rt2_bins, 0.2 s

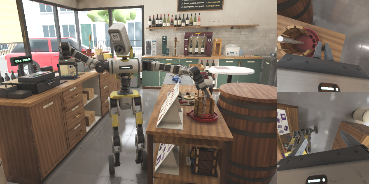R 303 -453 376, 0 0 -100, 0 -100 0, 110. L 583 533 220, 16 50 -85, 94 -33 -1, 11. Base. Camera 1791 -193 645, -94 17 -28, 18 98 -2

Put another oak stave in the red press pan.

0 128 128 128 128 128 128 0 119 126 110 128 128 120 255 128 128 128
